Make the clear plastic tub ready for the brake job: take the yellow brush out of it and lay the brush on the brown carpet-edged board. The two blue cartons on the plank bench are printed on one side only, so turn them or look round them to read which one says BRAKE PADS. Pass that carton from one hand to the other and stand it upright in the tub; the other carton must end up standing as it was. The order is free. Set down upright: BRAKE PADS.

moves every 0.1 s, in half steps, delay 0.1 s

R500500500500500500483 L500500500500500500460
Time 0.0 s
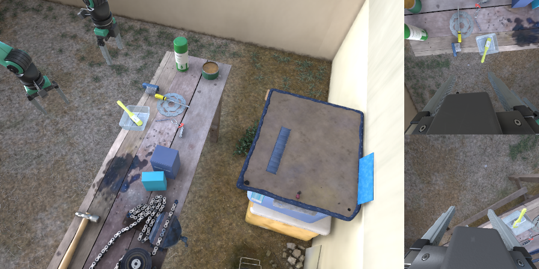C560 R355730416504600499582497557080e309626425 L416698454500600500470500405080e383593481

R505498497501506498500 L503504497499502497460
R512494495499512496500 L507508490496502492460
R526484491501528490500 L509514484495504490466
R540476485501542484500 L511518478492506485500
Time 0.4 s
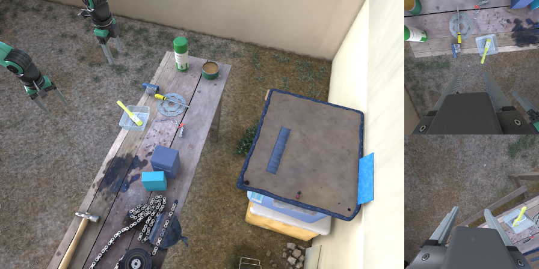C560 R356730415506600498584496554063e309626425 L417698454502600499470500405050e382594482

R552466481502558480500 L512520476493508483500
R560460475505566476500 L513520473491510481500e468536509
R563454473506570473500 L511518470490510478500e454554519
R561450471509572471500 L506518473488510477500
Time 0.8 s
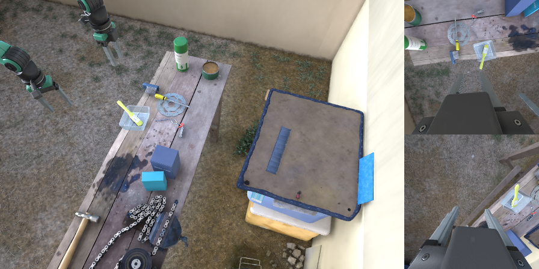C560 R364725412516599497595486527063e307626425 L419701450511599495466499406038e379598482

R560446468511572472500 L504514474489512476500
R560442468513572471500 L499510475489512476500
R558440468515572471500 L495504475487512475500
R554438469516572469500 L492500479487512475500
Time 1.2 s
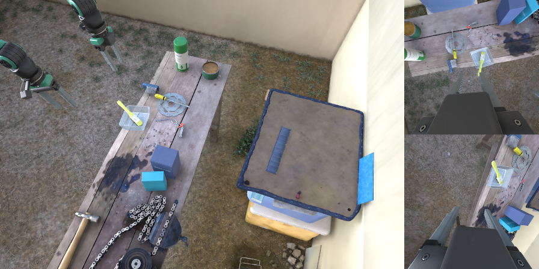C560 R373716408529596494595470488063e305626425 L419703446523597488460498409038e370608487

R552434468518572468500 L486494483487512475500
R551432465518570468500 L483488486487512475500
R547428464521568467500 L478482489487512475500
R544426466523568465500 L475476492487512475500
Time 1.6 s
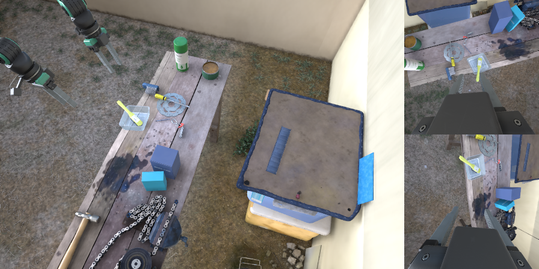C560 R381706403542590489577459451063e302626426 L417702443534592480453498411038e360616493

R542422465526566464500 L474470496487512475500
R540420464528566465500 L471464499486512477500
R536418465530564463500 L470458503486512477500
R532416464530564463500 L469454507488510477500
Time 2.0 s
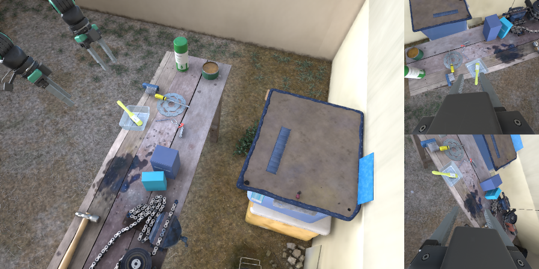C560 R388694397553583485545457422063e300626427 L413698442544585471448498415038e350622502

R528414465531562461500 L468448509488510477500
R527412467533560460500 L467446511488508479500
R523410465534558458500 L469444511487508481500
R519408466536556457500 L471444512487508481500
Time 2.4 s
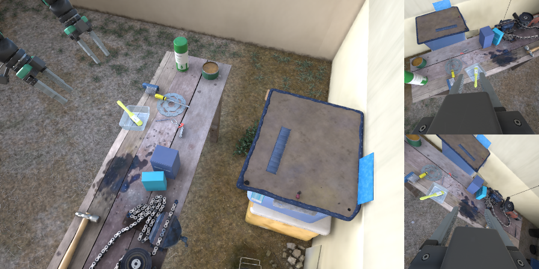C560 R393680392563574479508466406063e298626428 L408690444552577463443499418038e341626511

R516406467536554459500 L473444513488508484500
R511408470536550459500 L473446513490508484500
R510420476532542464500 L477450512492506487500
R506438481526532470500 L480456511492506487500
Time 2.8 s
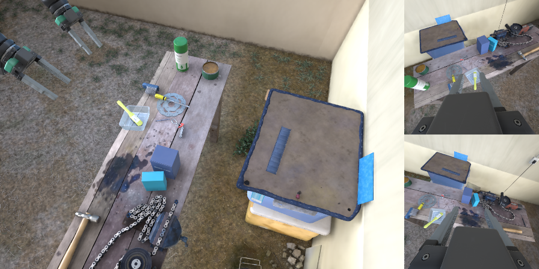C560 R395666387572564473475488404063e296626429 L404681446557570457440500420038e334626520

R504460487517520480500 L485466508
R502478492 L492478506495502494500
hold
L500498500
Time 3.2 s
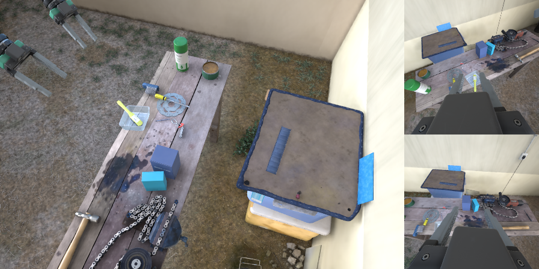C560 R396659385575559470463500407063e295626430 L401676447559566453438500422038e331626525

hold
hold
R500502500
R500506500 L500506500
R500514500e500514500 L500514500e500514500
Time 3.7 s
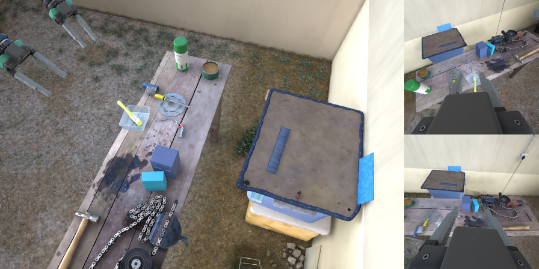C560 R396659385575559470463500407063e295626430 L401676447559566453438500422038e331626525

R500526500e500526500 L500526500e500526500
R500538500e500542500 L500538500e499542502
R500548500e500550500 L500548500e499550502
R500558500e500556500 L500558500e500556500
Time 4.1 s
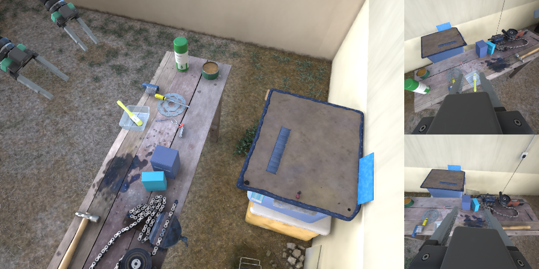C560 R396664385575559470463500407063e295629430 L401680447559566453438500422038e331629525

R500568500e500558500 L500568500e500558500
R500568500e500558500 L500570500e500558500
R500564500e500558500 L500566500e500558500
R500560500e500558500 L500558500e500558500
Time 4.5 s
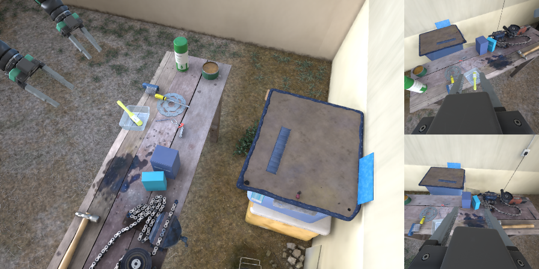C560 R396674385575559470463500407063e295638430 L401690447559566453438500422038e331638525

R500560500e500558500 L500556500e500558500
R500560500e500558500 L500558500e500558500
R500556500e500558500 L500558500e500558500
R500558500e500558500 L500558500e500558500
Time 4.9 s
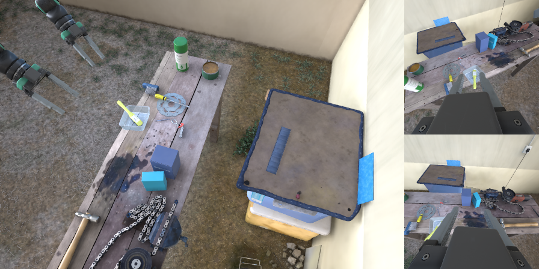C560 R396683385575559470463500407063e295647430 L401699447559566453438500422038e331647525

R500556500e500558500 L500556500e500558500
R500558500e500558500 L500558500e500558500
R500556500e500558500 L500556500e500558500
R500558500e500558500 L500558500e500558500
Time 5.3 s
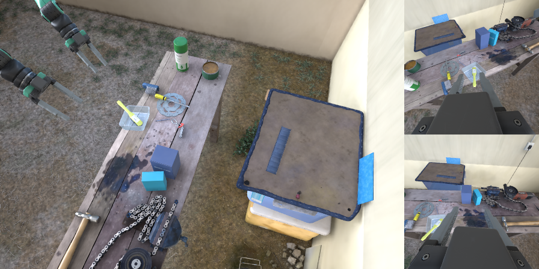C560 R396692385575559470463500407063e295656430 L401708447559566453438500422038e331656525

R500556500e500558500 L500556500e500558500
R500558500e500558500 L500558500e500558500
R500556500e500558500 L500556500e500558500
R500556500e500558500 L500556500e500558500
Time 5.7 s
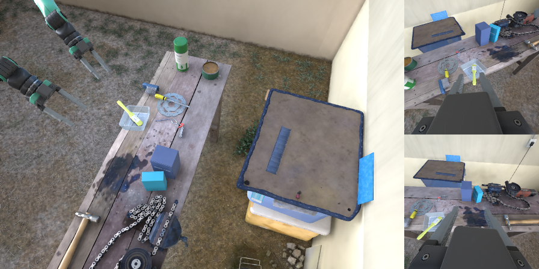C560 R396701385575559470463500407063e295665430 L401717447559566453438500422038e331665525

R500556500e500558500 L500556500e500558500
R500560500e500558500 L500560500e500558500
R500558500e500558500 L500558500e500558500
R500560500e500558500 L500560500e500558500
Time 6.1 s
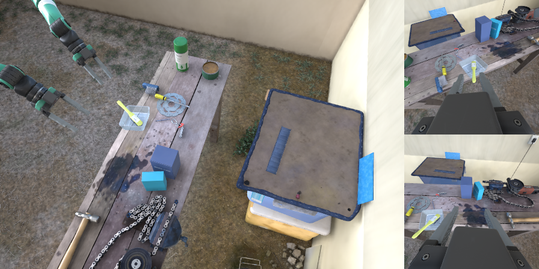C560 R396710385575559470463500407063e295674430 L401727447559566453438500422038e331674525

R500556500e500558500 L500556500e500558500
R500558500e500558500 L500558500e500558500
R500556500e500558500 L500556500e500558500
R500552500e500558500 L500552500e499558502
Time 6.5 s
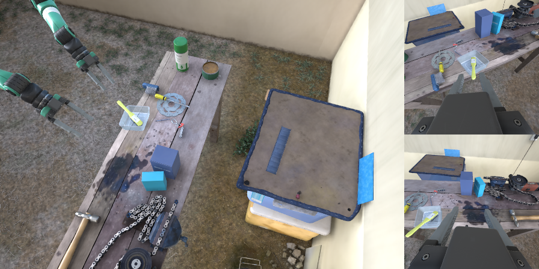C560 R396719385575559470463500407063e295683430 L401736447559566453438500422038e331683525

R500544500e500558500 L500544500e499558502
R500534500e500546500 L500534500e499546502
R500522500e500530500 L500522500e499530502
hold
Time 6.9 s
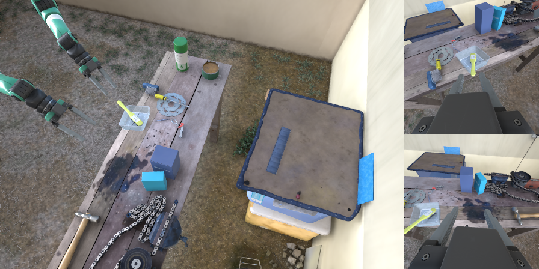C560 R396726385575559470463500407063e295692430 L401742447559566453438500422038e331692525

hold
hold
hold
L506512494503502503500
L515526486506504506495
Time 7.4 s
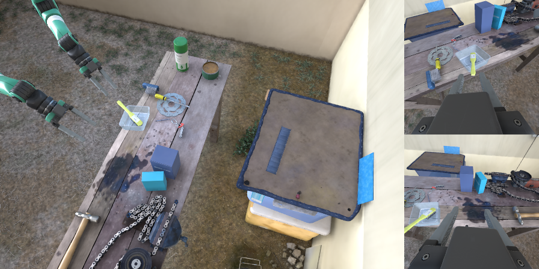C560 R396727385575559470463500407063e295693430 L401743447559566453438500422038e331694525

L527546473509506511500
L537560463512508516495
L542566461510508514500
L541562462509506511494
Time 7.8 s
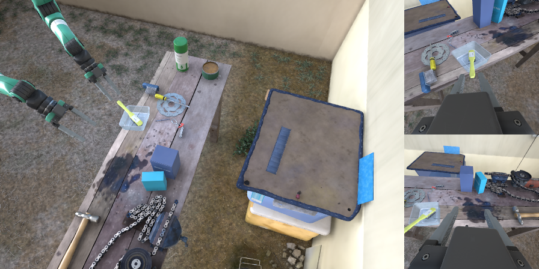C560 R396727385575559470463500407063e295693430 L405750443554571455435500424033e335694520

L535552469
L527540475
L515526484
hold
